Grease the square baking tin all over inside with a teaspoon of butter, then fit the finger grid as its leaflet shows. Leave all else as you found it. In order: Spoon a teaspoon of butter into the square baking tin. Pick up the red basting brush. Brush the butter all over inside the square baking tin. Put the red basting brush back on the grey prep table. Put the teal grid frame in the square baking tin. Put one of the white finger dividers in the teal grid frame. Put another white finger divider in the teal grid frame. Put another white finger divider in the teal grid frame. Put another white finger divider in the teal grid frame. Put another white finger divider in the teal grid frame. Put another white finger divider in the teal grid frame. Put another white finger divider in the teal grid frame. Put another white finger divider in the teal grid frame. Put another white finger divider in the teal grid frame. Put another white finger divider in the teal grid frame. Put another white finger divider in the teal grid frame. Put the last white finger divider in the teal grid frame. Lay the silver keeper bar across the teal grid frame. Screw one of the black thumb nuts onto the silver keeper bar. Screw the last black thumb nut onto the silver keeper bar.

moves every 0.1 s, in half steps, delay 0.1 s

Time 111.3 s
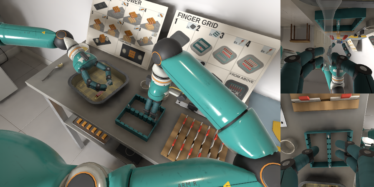C551 R517618329500600500448500414033t500474646i512524647m488524647e554573267 L471611350571535439566498575012t500516645i512487645m488487646e356583375

L475472514492500489500
L473470527486500483500
L466480534477500475500
L459490533470502465500
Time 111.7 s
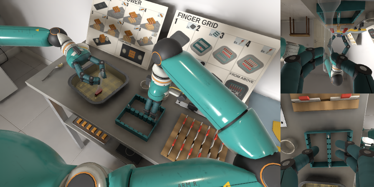C551 R517618329500600500448500414033t500474646i512524647m488524647e554573267 L465605354574523437565497576012t500515645i512487645m488487646e349586374

L456496533470500465500
L462500524475500469500
L473502501482500479500e477544492
L484504479489500489500
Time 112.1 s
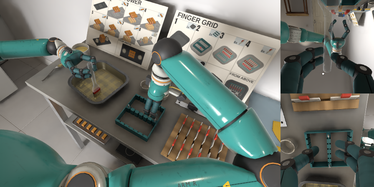C551 R516618329500600500448500414033t500474646i512524647m488524647e554573267 L456604360576492435565497576012t500515645i512487645m488487646e342603373

L487502470497500497500
L487498473503502503500
L490498484
L496500493
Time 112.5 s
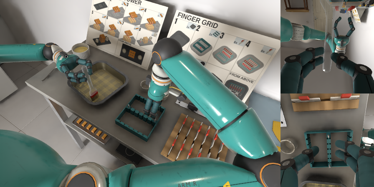C551 R516618329500600500448500414033t500474646i512524647m488524647e554573267 L454604354575490435565497576012t500516645i512487645m488487646e338605372

hold
hold
L493498501504500507500i500520491m500525487
L486498506510500513500
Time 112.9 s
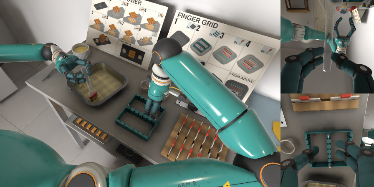C551 R517618329500600500448500414033t500474646i512524647m488524647e554573267 L453604354575491435565497576012t500516645i512487645m488486646e337605372

L480498511510500513500
L479498516508500511500
L479498516507500510500
L486498511504500507500
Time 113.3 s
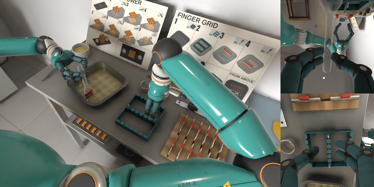C551 R516618329500600500448500414033t500474646i512524647m488524647e554573267 L448604357576503435565497576012t500516645i512487645m488487646e333597370

L501500499500500500500
L517502486494500494500
L521502482490500490500
L520502486489500489500
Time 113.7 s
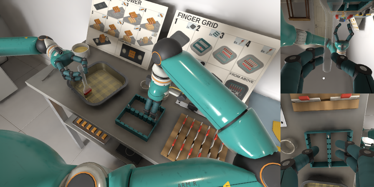C551 R516618329500600500448500414033t500474646i512524647m488524647e554573267 L450604355576500435565497576012t500516645i512487645m488487646e334598371

L520502492489500489500
L520504497492500489500
L513504501494498492500
L504500499497500497500
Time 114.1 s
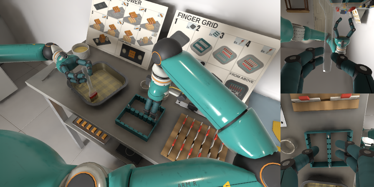C551 R517618329500600500448500414033t500474646i512524647m488524647e554573267 L454604354575490435565497576012t500516645i512487645m488487646e338605372

L493498499501500504500
L483496500507500510500
L480496503508500511500e480460494
L479498507508500511500
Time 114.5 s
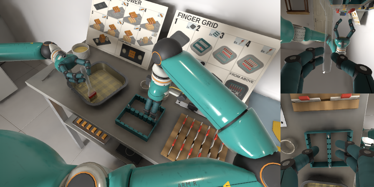C551 R516618329500600500448500414033t500474646i512524647m488524647e554573267 L452604354576494435565497576012t500516645i512487645m488487646e336604371

L477498514508500511500
L480498520508500511500
L496500530507500507500
L514500537506500506500
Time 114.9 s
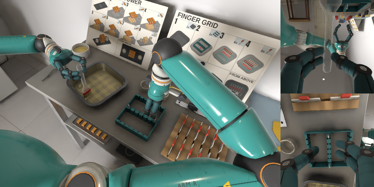C551 R516618329500600500448500414033t500474646i512524647m488524647e554573267 L448603358576504435565497576012t500516645i512487646m488487646e333597370

L528498534510500513500
L534494525517500520500
L537494517525500528500
L538500516533500538500
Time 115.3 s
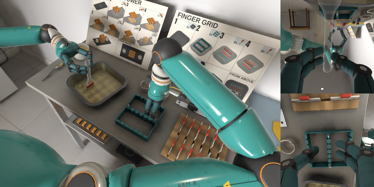C551 R516618329500600500448500414033t500474646i512524647m488524647e554573267 L454603364574519436566497576012t500516645i512487646m488487646e340592372

L540506517537500542500
L538512518537498542500
L534516517534498540500e568426489
L527518516530498535500
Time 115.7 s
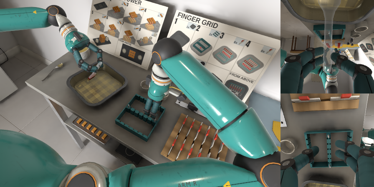C551 R516618329500600500448500414033t500474646i512524647m488524647e554573267 L463607369561560448566498575012t500515645i512487646m488487646e357572372

L518516513523500525500
L511512508514500517500
L504506504m500526486
hold
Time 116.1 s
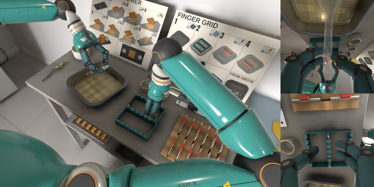C551 R517618329500600500448500414033t500474646i512524647m488524647e554574267 L465610371552573456566499575012t500515645i512487646m488487646e364567371

L500500500501500499500
hold
hold
L492488506494500494500
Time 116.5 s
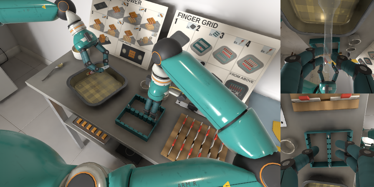C551 R516618329500600500448500414033t500474646i512524647m488524647e554574267 L466610371552573456566498575012t500516645i512487646m488487646e365567371

L482474510489502489500
L467458516482506479500
L459448518476510473500
L450454518484518476500
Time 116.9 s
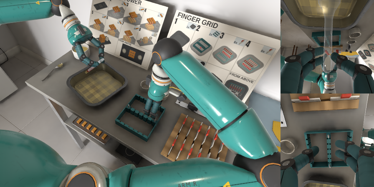C551 R516618329500600500448500414033t500474646i512524647m488524647e554574267 L459601374559559445569498572012t500516645i512487646m488487646e358572372

L446468517500528483500
L445490513520540494500
L443510506537548503500e520478497
L441518503547552507500
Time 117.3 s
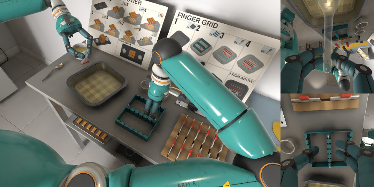C551 R516618329500600500448500414033t500474646i512524647m488524647e554574267 L448598376550560438583487554012t500516645i512487646m488487646e357574373

L438522503551554509500
L434532504554556509500
L431544504554558509500
L428562504552556507500
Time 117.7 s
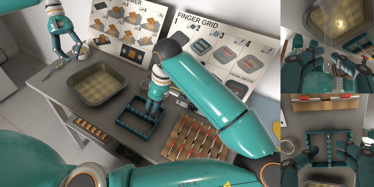C551 R517618329500600500448500414033t500474646i512524647m488524647e554573267 L434604377522585451598480509012t500516645i512487646m488487646e356568371

L425578504552554507500
L426582503549552507500e438502486
L432578503544548507500e442502484
L445572501534538506500
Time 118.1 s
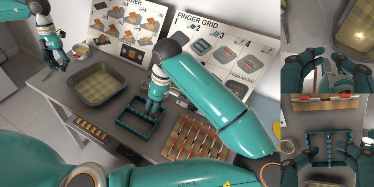C551 R516618329500600500448500414033t500474646i512524647m488524647e554573266 L417621379503598482593490463012t500516645i512487646m488487646e345568368

L459568501524528504500
L477564500514514503500
L492558500507504501500
L499544501
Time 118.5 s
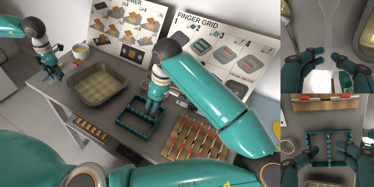C551 R516618329500600500448500414033t500474646i512524647m488524647e554573266 L409636379499600498585500447012t500516645i512487646m488487646e337571367

L500528500t500479490i500516494m500520491
L501512499499500499500t500492497i500505498m500507497
Lt500501500i500499500m500499500
Lt500502500i500498500m500498500
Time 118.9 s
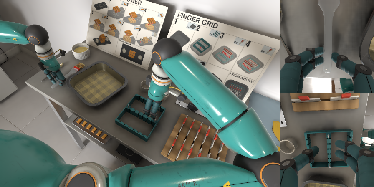C551 R516618329500600500448500414033t500474646i512524647m488524647e554573267 L409642379499600498585500447013t500516645i512486646m488486646e337574368

L500496500t500503500i500497500m500497500
Lt500504500i500496500m500496500
L500494500t500508500i500493500m500492500
L500476500t500505500i500493500
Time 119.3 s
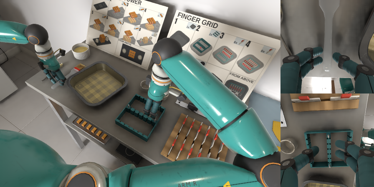C551 R516618329500600500448500414033t500474646i512524647m488524647e554573267 L409641379499600498585500447021t500520645i512482646m488483646e337574368

L500458503500498500500i500495500m500495500
L501454510492490500500t500509500i500489500m500490500e506478494
L506456520482480499500t500517500i500482500m500483500e511488500
L508468531472470497500t500524500i500476500m500476500e520502508
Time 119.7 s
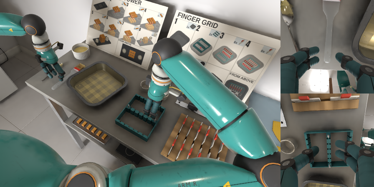C551 R516618329500600500448500414033t500474646i512524647m488524647e554573267 L410632381500600494587497452038t500528645i512473646m488474647e337571367

L510478538466460497500t500527500i500473500m500472500
L511482542462456499500t500528500i500473500m500472500
L510482544460456497500t500525500i500476500m500476500
L510482544462454496500t500517500i500485500
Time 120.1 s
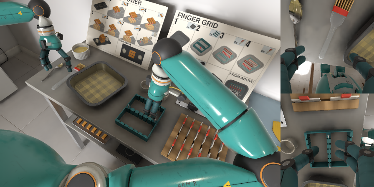C551 R516618329500600500448500414033t500474646i512524647m488524647e554573267 L412627389507595469597487482101t500560646i512442647m488442647e342573369

L510482544462454496500t500508500i500488499m500489499
L511482542460456497500t500506499
L510484541460456497500t500503500
L508482542462454496500t500502500i500499500
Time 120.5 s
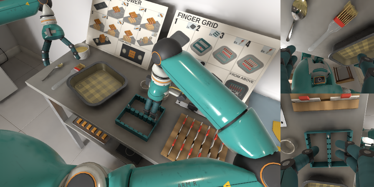C551 R516618329500600500448500414033t500474646i512524647m488524647e554573267 L415622398524581447597485520126t500574645i512427646m488428646e349578373

R497502500 L508482542462454496500
R489510506 L510484541460454497500
R477518514 L508484540460456497500
R463528523 L507486535466462497500
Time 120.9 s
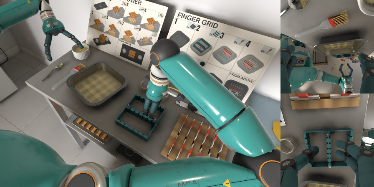C551 R515620330500600500448500414033t500474646i512524647m488524647e554573267 L417618406547563438583494556126t500575646i512427646m488427646e357585375

R456536527 L507488530472468497500
R463532523 L504492521480476497500
R476522516 L503494511487486499500
R487510507 L500498506494494500500
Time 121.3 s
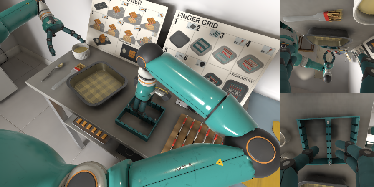C551 R506627336500600500448500414033t500474646i512524647m488524647e553574278 L419615412562549439568505573126t500575646i512427646m488427646e362590376

L501500501
hold
hold
R496514499
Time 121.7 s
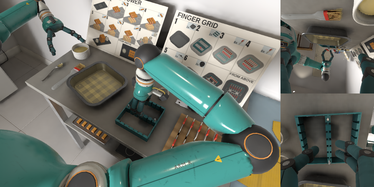C551 R506627336500600500448500414033t500474646i512524647m488524647e553575279 L419615413562549439567506574126t500575646i512427646m488427646e363590376

R494530497
R496538499
R496538499500502500500
R497536500
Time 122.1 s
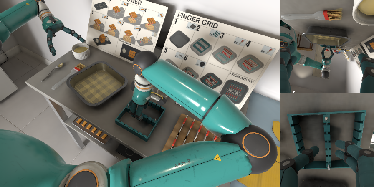C551 R505634336500600500448500414033t500474646i512524647m488524647e553576279 L419615413562549439568506574126t500575646i512427646m488427646e363590376

R500530500t500504500i500495500m500495500
R501518499t500505500
R500506500t500505500i500495500m500495500
Rt500505500i500495500m500495500
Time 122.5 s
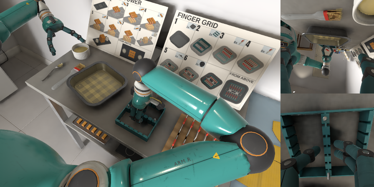C551 R505639335500600500448500415025t500478646i512521647m488521647e554578279 L419615413562549439568506574126t500575646i512427646m488427646e363590376

R500498500t500505500i500495500m500495500
Rt500505500i500495500m500495500
R500500500t500505500i500494500m500494500
R500502500t500505500i500495500m500494500
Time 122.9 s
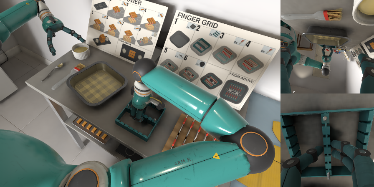C551 R505639335500600500448500415015t500484646i512515647m488515647e554578279 L419615413562549439568506574126t500575646i512427646m488427646e363590376

Rt500505500i500494500m500494500
Rt500503499i500497499m500497499
Rt500511495i500491496m500491496
R501498501t500519490i500486493m500486493
